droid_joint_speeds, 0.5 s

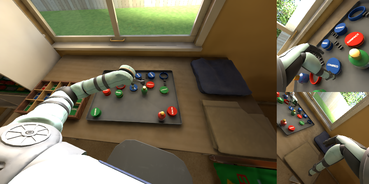R joints 88 147 -61 138 149 -67 10, 298 -364 342, -1 0 -100, 92 39 -1, 81, tips 13 -10 103, 18 89 104, 3 90 105. L joints 45 49 -41 118 63 -115 112, 507 207 67, 0 0 -100, -95 -30 0, 69, tips 12 2 105, 18 -80 106, 4 -80 105. Torso joints 201. Camera 158 25 549, 51 22 -83, 32 -95 -6

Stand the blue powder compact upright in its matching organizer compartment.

[0.00, 0.00, 0.00, 0.00, 0.00, 0.00, 0.00, 0.00, 0.000, 0.000, 0.000, 0.000, 0.000, 0.000, 0.000, 0.000, 0.000, -0.02, -0.01, -0.02, -0.02, -0.06, 0.05, -0.02, 0.15, 0.000, 0.000, 0.000, 0.000, 0.000, 0.000, 0.000, 0.000, 0.000, 0.000]
